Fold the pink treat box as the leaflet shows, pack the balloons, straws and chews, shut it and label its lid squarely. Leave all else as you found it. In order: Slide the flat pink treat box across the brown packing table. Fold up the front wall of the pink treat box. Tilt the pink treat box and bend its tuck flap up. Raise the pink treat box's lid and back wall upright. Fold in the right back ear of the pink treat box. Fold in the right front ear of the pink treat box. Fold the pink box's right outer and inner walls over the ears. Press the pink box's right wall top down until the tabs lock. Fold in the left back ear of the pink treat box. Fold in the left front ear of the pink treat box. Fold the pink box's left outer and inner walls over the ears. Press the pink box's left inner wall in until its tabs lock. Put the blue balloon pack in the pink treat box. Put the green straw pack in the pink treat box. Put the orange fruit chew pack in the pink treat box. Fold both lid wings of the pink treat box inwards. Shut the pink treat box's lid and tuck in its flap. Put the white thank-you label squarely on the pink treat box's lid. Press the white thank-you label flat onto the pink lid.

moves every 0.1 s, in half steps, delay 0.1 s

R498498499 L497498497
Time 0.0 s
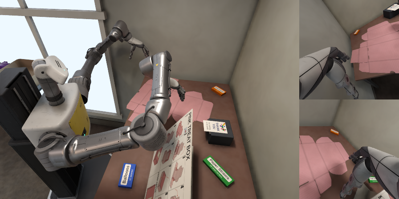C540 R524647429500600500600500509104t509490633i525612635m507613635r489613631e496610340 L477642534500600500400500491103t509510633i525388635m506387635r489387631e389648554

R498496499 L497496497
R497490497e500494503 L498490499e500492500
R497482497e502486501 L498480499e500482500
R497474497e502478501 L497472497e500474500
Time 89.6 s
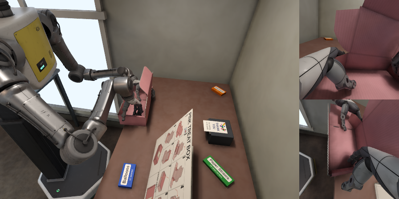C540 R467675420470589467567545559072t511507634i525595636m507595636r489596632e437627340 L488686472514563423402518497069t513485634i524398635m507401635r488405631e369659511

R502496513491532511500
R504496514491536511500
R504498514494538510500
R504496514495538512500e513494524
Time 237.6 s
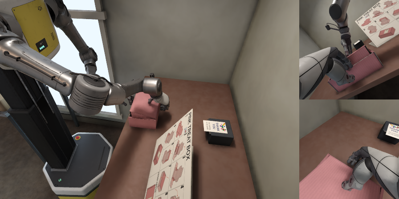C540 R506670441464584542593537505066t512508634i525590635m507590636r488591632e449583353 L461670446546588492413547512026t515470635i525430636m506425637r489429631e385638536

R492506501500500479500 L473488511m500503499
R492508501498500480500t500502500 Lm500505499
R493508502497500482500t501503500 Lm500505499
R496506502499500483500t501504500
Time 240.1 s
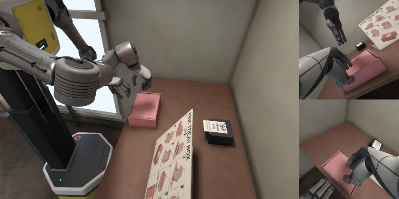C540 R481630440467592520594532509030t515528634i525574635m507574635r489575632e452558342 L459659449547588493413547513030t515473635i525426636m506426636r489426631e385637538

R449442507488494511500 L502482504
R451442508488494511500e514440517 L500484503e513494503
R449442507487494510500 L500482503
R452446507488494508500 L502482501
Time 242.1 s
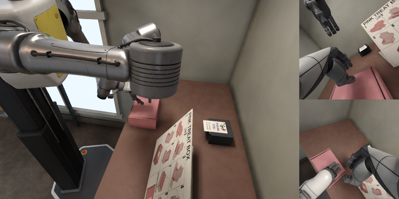C540 R503615420457590501588541523030t515528634i525574636m507574636r489575632e505543325 L495655427547588500412547499030t515473635i525426636m506426636r489426631e409636505

B522475513
B513485507
hold
hold
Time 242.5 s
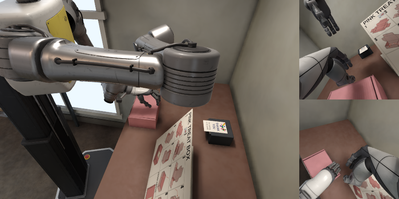C540 R510615417457590500588541525030t515528634i525574636m507574636r489575632e515543322 L502655424547588502412547497030t515473635i525426636m506426636r489426631e414636499

hold
hold
hold
hold
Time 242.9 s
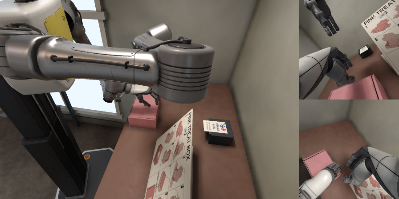C540 R509615417458591500588541525030t515528634i525574636m507574636r489575632e514543322 L501655424547588501412547497030t515473635i525426636m506426636r489426631e414636499

hold
hold
hold
hold
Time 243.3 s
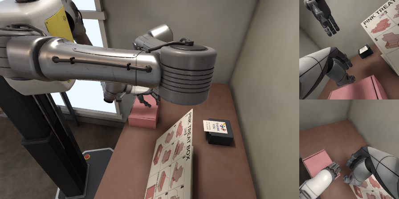C540 R509615417458591500588541525030t515528634i525574636m507574636r489575632e514543322 L501655424547588501412547497030t515473635i525426636m506426636r489426631e414636499

hold
L503502497500502500500
L511508491502506501500e508500496
L523520483504512501500e512500492
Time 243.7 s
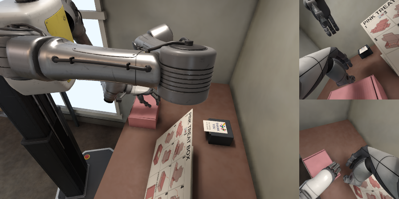C540 R509615417457591500588541525030t515528634i525574636m507574636r489575632e514543322 L502656423547588501412547499030t515473635i525426636m506426636r489426631e415636499

L536532473506520502500e520502488
L550544466507528504500e527500486
L562554461507536504500e531500482
L572558459506540502500e537498479
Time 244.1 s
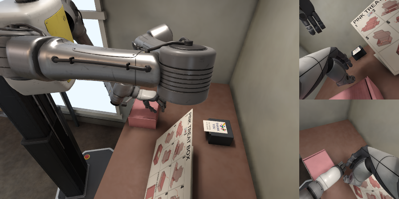C540 R509614417458591500588541525030t515528634i525574636m507574636r489575632e514543322 L512665417544590497412544518030t515473635i525426636m506426636r489426631e419636496

L576558460502542501500e541498477
L581556463497544500500e543498474
L583548470493544496500e546496471
L583536479488540492500e546494471
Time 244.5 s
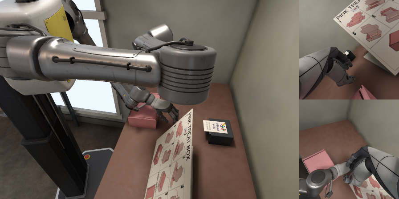C540 R509615417458591500588541525030t515528634i525574636m507574636r489575632e514543322 L529677409541590484421544543030t515473635i525426636m506426636r489426631e428636491

L581524488481536489500e546494468
L578510498477532483500e546492468
L573496507476526479500e543490468
L565484516474518478500
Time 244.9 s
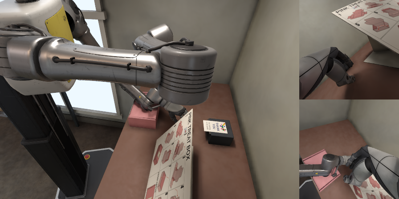C540 R509615417458591500588541525030t515528634i525574636m507574636r489575632e514543322 L545680407544582462438558553030t515473635i525426636m506426636r489426631e437634485

L559476523474512475500
L548480527478506476500
L538492532481502479500
L493510496503498505500
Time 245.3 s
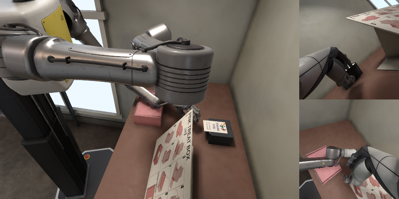C540 R508614417458591500588541525030t515528634i525574636m507574636r489575632e514543322 L554673409551570450449571548030t515473635i525426636m506426636r489426631e443632481

hold
hold
L496506502502500501500
hold
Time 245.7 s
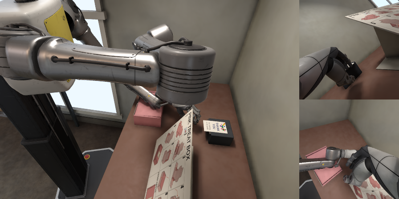C540 R509615417458591500588541525030t515528634i525574636m507574636r489575632e514543322 L554674408550572452448570549030t515473635i525426636m506426636r489426631e442633481

L498492499500500500500
L497486500
L497482500
L496484502
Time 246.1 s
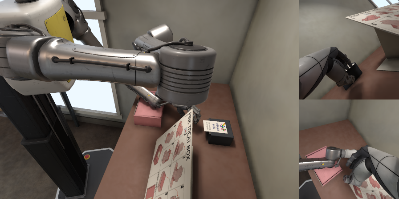C540 R510615417457590500588541525030t515528634i525574636m507574636r489575632e514543322 L554672408550572452447570549030t515473635i525426636m506426636r489426631e442633483

hold
L496494499
hold
hold
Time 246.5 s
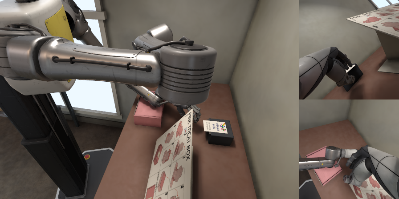C540 R509614417458591500588541525030t515528634i525574636m507574636r489575632e514543322 L554671408550572452448570549030t515473635i525426636m506426636r489426631e442632484

L503484500498492496500
L507472501495486493500
L516478500494482492500
L524492499496484492500
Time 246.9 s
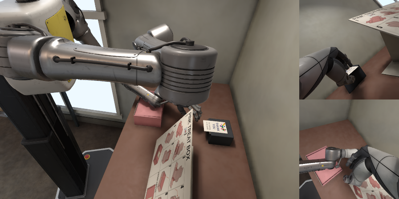C540 R509614417457591500588541525030t515528634i525574636m507574636r489575632e514543322 L556667408556568454447573543030t515473635i525426636m506426636r489426631e438635478

L530506499498486493500
L531512500497490495500
L518510500
L506502500
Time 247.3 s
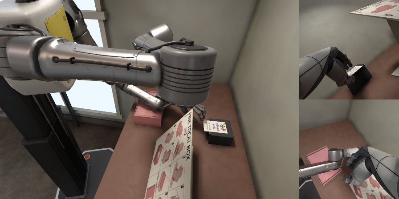C540 R510615417457590500588541525030t515528634i525574636m507574636r489575632e514543322 L562669408562565456446576538030t515473635i525426636m506426636r489426631e439636468

L499498502
hold
R497498500
Le505498504
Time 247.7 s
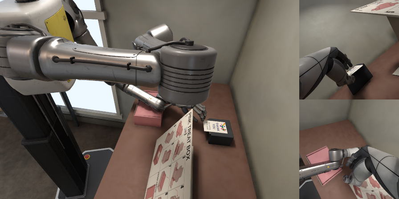C540 R509614417458591500588541525030t515528634i525574636m507574636r489575632e514543322 L562669408562565457446576538030t515473635i525426636m506426636r489426631e439636468

Le507496511
Le509496518
Le509494518
Le508494515
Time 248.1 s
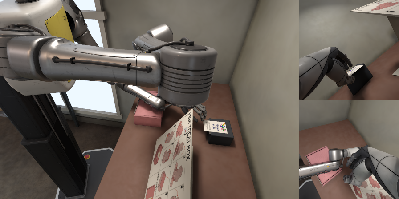C540 R509615417457591500588541525030t515528634i525574636m507574636r489575632e514543322 L562669408562565457446576537030t515473635i525426636m506426636r489426631e440635471

Le508494515
Le508494515
hold
hold
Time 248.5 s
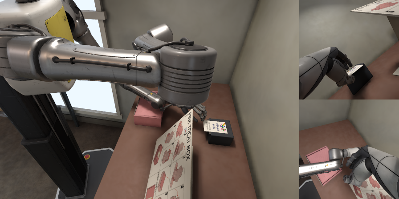C540 R509614417457591500588541525030t515528634i525574636m507574636r489575632e514543322 L562669408562565457447576537030t515473635i525426636m506426636r489426631e441635474

L497498500e505496504
Le506496502
hold
hold
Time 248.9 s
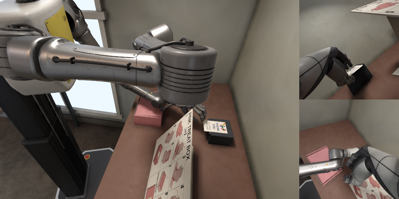C540 R509614417457591500588541525030t515528634i525574636m507574636r489575632e514543322 L562669408562565457446576537030t515473635i525426636m506426636r489426631e441635474

L505504494
L516514487501498498500
L524516484
L524512481e540480481
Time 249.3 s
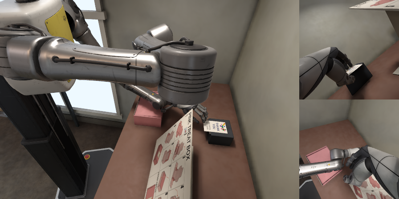C540 R509614417458591500588541525030t515528634i525574636m507574636r489575632e514543322 L565671406563565457447576537030t515473635i525426636m506426636r489426631e444633471

L521504484e539480485
L519500484
L512498489
L504496495
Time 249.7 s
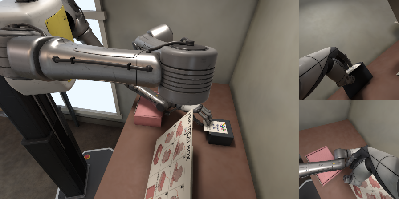C540 R509615417457591500588541525030t515528634i525574636m507574636r489575632e514543322 L570672403563565458447576537030t515473635i525426636m506426636r489426631e450630468

hold
Lt500498500i500501500m500502500
Lt501494500i500505500m500505500r500504500
Lt501493500i500506500m500506500r500505500
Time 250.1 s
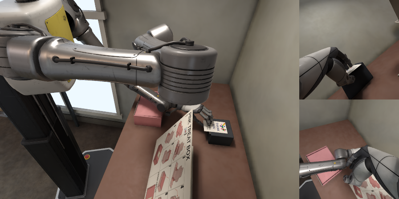C540 R509614417457591500588541525030t515528634i525574636m507574636r489575632e514543322 L570672403563565458446576537026t515470635i525428636m506428636r489427631e450630468

Lt501494500i500506500m500506500r500505500
Lt501495500i500506500m500506500r500505500
Lt501495500i500506500m500506500r500505500
Lt501495500i500506500m500506500r500505500
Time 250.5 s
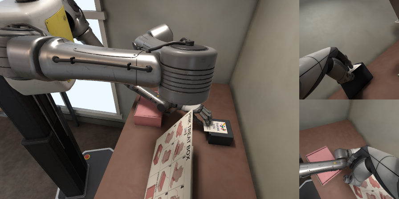C540 R509614417457591500588541525030t515528634i525574636m507574636r489575632e514543322 L570672403563565458446576537010t516463635i525436636m506436636r489434631e450630468

Lt501495500i500506500m500506500r500505500
Li500507500m500502499r500505500
Lt501496498i500503498m500503498r500506500
Lt501491497i499505498m500504498r500507500
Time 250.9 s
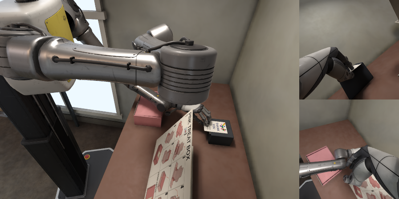C540 R509614417458591500588541525030t515528634i525574636m507574636r489575632e514543322 L570672403563565458447576537005t516461635i525440637m506439636r489440631e450630468

Lt501491497i499504497m500503499
Lt501492498m500503499
Lt500494498i499505498r500502499
Lt500494498m500504498
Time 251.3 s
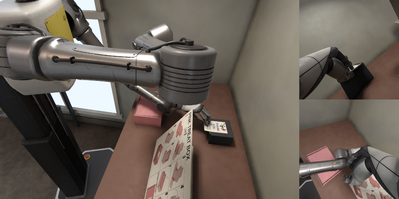C540 R509614417458591500588541525030t515528634i525574636m507574636r489575632e514543322 L570672403563565458447576537003t517459634i525440635m507439636r489445632e450630468

Lt500493498i499506498r500502499
L497496500t500492498m500505498
L496490502t500491497i499507498
L492480504t500490497
L489472504t500490497i498509497m499504499
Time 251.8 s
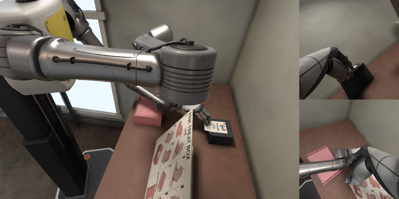C540 R509615417457590500588541525030t515528634i525574636m507574636r489575632e514543322 L570671403563565458447576537000t517456633i525440636m507442635r489446631e449631468

L486464507t500491497i498509497m499504499r500501500
L488460508t500492497m500504498
L487454510t499492497
L484448510t499496498i499504498m500501499
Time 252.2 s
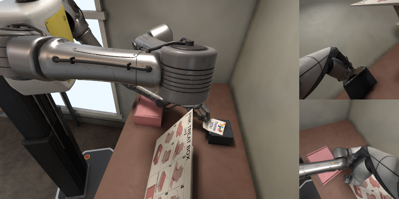C540 R509614417458591500588541525030t515528634i525574636m507574636r489575632e514543322 L568664405563565458446576538000t518454633i524443635m506444634r489447631e444633470

L482442511t498496498
L478442513t498496499
L482454511t498496499i500503499
L488472508t498496499
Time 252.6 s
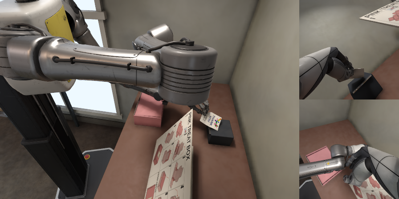C540 R509614417457590500588541525030t515528634i525574636m507574636r489575632e514543322 L564652407563566458446575538000t518455633i524443635m506443634r489447631e439635472

L495486503t498495498
Lt498495499i499504499
Lt498495499
Lt497495498
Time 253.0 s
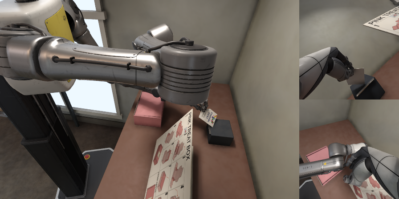C540 R509615417457590500588541525030t515528634i525574636m507574636r489575632e514543322 L563650408563565458446576538000t518455633i525443635m506443634r489447631e439636473

Lt497494498i499505498m500502500
Lt497494498
Lt497494498
Lt497494497m500502499
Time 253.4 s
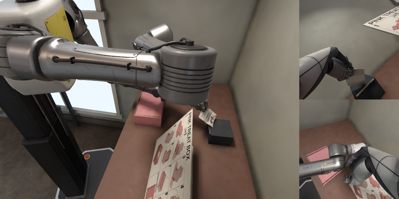C540 R509614417457591500588541525030t515528634i525574636m507574636r489575632e514543322 L563650408563565458446576537000t518455634i525444635m506444635r489447631e439636473

L497496500t497494498
Lt497494498
Lt497494498
Lt496494498
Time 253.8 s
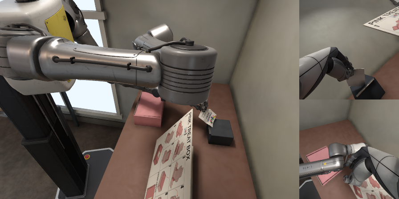C540 R509614417457591500588541525030t515528634i525574636m507574636r489575632e514543322 L563650408563565458446576537000t518455634i525444635m506444635r489447631e439636473

R498498499t500501500i500497500m500497500r500497500 L490498505497500500500t496494498
R499498492t501504500i500494500m500494500r500494500 L461492527494496500500t496494498
R499498486r500494500 L431486554490494499500t496494498
R497498482t501504501i500494500m500494500r500494499 L413482565489492501500t496493497
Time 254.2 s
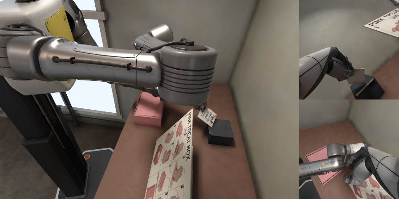C540 R510615416457590500588541525023t515530634i525569636m507569636r489570632e514542320 L559649411563565457445576534000t518455634i525444635m506444635r489447631e430638476

R499498483t500503501i500494500m500494500r500494499 L412482567486492501500t496491497i499505498m500502499r500501500
R503498481t501504500i500494500m500494500r500494500 L413486565486492501500t496490496i499506498m500503499
R503500481t501506500i500494500m500494500 L416490562486492501500t496490496
R501500480t501506500i500494500m500494500r500495500 L415492557486490501500t496490496r500501500
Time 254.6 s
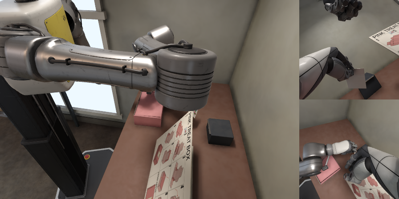C540 R510614412458591500588541525011t516535635i525562636m506562636r489563631e512542316 L541646424565561455443579524000t518455633i525444635m506444635r489448631e410642482

R504508483501500498500t501505500i500494500m500494500r500495500 L413492550483490501500t496490496
R515538494506504490500t501506500i499495500r500495500 L412496546483490501500t495490496
R523572507512506479500t501506500r500496500 L413498541483488501500t495490496r500501499
R525590514515508476500t501505500 L415502535480488502500t495490496
